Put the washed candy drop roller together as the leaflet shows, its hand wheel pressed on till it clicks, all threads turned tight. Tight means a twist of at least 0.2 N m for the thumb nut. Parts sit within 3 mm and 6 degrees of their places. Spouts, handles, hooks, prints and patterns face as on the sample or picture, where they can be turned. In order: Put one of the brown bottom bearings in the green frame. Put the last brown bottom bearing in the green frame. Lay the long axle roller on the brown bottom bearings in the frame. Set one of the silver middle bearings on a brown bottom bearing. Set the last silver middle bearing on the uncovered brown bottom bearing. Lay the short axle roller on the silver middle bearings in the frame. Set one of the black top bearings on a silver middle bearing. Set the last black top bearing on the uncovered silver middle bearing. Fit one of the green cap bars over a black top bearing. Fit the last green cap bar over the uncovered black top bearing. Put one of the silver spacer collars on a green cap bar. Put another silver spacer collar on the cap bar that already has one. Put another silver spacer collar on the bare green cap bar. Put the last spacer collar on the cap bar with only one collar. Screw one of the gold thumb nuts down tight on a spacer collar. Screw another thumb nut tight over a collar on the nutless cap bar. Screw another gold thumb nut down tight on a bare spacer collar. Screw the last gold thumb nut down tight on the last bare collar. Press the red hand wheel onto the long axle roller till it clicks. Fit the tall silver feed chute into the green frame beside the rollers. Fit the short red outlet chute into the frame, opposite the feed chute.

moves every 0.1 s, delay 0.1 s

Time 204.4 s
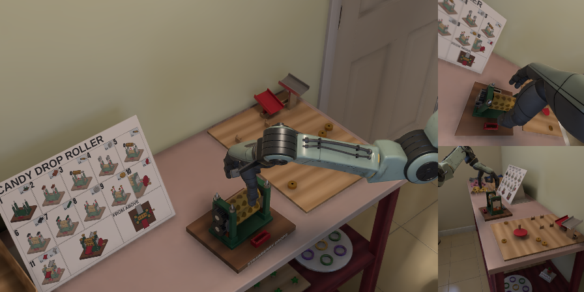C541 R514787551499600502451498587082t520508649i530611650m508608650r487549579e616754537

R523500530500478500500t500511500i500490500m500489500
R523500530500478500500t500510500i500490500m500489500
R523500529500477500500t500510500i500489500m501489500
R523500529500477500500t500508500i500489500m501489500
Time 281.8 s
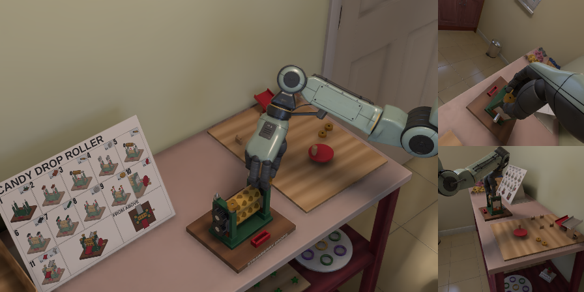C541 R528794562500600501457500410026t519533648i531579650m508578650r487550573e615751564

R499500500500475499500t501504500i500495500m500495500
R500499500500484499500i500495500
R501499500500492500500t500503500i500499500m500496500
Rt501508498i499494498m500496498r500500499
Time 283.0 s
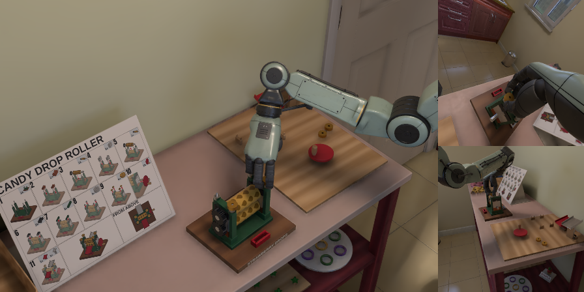C541 R528794562500600500459500409016t519539648i532575649m507573649r487549572e617753563

R502499499500535500500t505531488i496483494m500486494r500501497
R501499499500535500500t505530488r500501497
R501499499501536500500r500501498
R502499498501536501500t505529488i497484494m500487494r500502499
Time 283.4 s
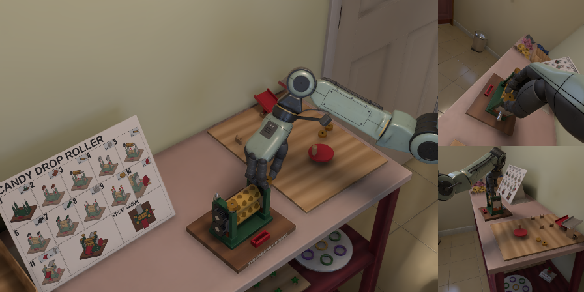C541 R528794562501600499418501443016t519539648i531575650m508573649r487550568e630760557

R501499498501535501500t504528489m500488494r500502499
R501499498500534500500t504527490i497484495
R501499498500534500500m499488495
R501499498501533500500t504526490
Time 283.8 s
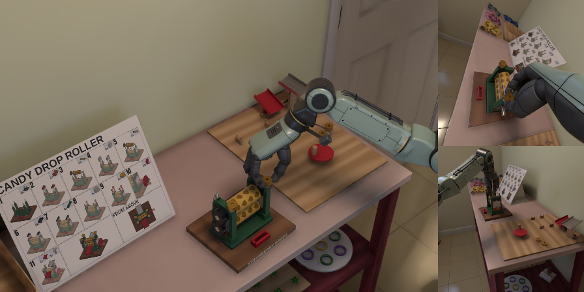C541 R529794562501600499400501493016t519539648i531575650m508573649r487552567e638764551

R500499498501532500500t504525491i497485495m500489495
R500499498501532500500t504524491
R500499498501533500500
R500499498501534500500i498485495
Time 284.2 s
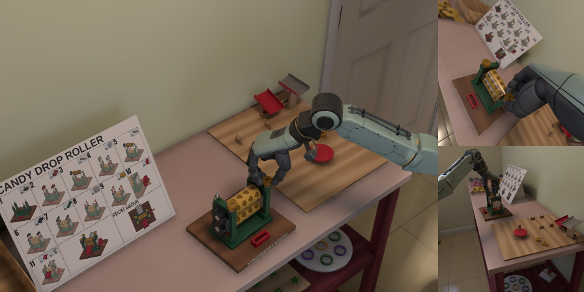C541 R529794561500600499409501542016t519539648i531575650m508573649r487552567e639764547

R499499498501535500500
R499499498501535499500
R499499498501535499500
R498499499501536499500
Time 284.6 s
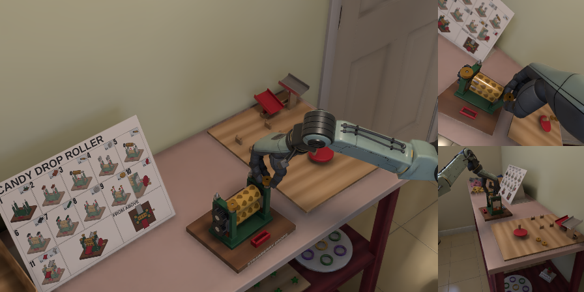C541 R529794561500600500444500583016t519539648i532575650m508573649r487552567e630761543

R498499499500535499500t503520493i497487496m499491496
R499499499500529500500t501509498i499495499m500496499
R499499499501520499500t500499500i500501500m501500500
R499499499500505499500m501501500
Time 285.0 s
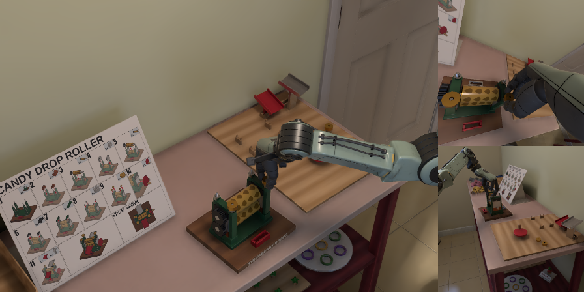C541 R528794561499600500488500599017t519538648i532576650m508574649r487552567e619756540

R499499500500491499500i500501500
R500499500500479500500t501500500i500501500m500500499
R500500500500470500500t500498500i500502500m500501500
R501500500500465500500i500502500m500502500
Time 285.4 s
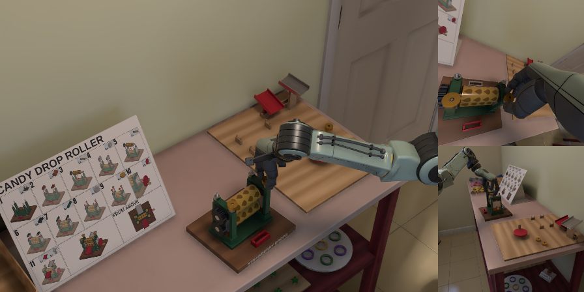C541 R528794561500600500469500595021t519537648i532577650m508576649r487552567e626759541

R501500500500464500500m500502500
R500500501500465500500m500501499
R500500500499465501500
R501500500499466501500r500499502
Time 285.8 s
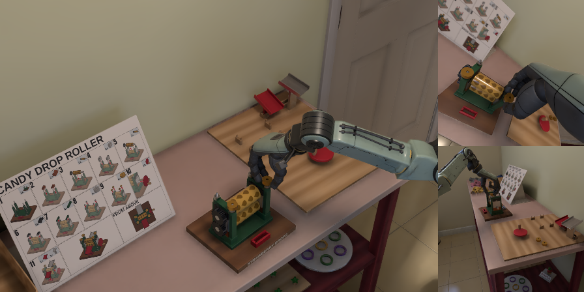C541 R528793561501600500424501565024t519535648i532579650m508578649r487552567e637763545

R501501501500467500500t500499500r500498505
R500501501500467500500m500500501
R500500501499468500500i499500500r500499503
R500500501499468500500r500499504
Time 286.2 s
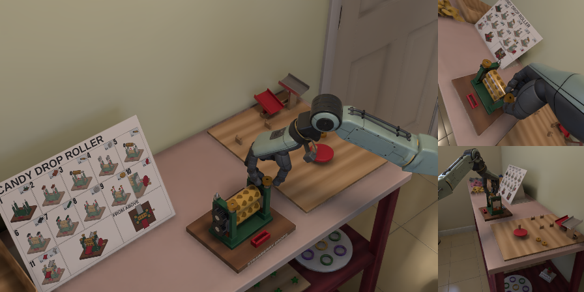C541 R528794561501600501402500519025t519534648i532579650m508579649r487550572e639764549

R500501501499467500500t500499501r500499506
R500501501499467500500m500501500r500499506
R500500501499466500500
R500500501500465499500
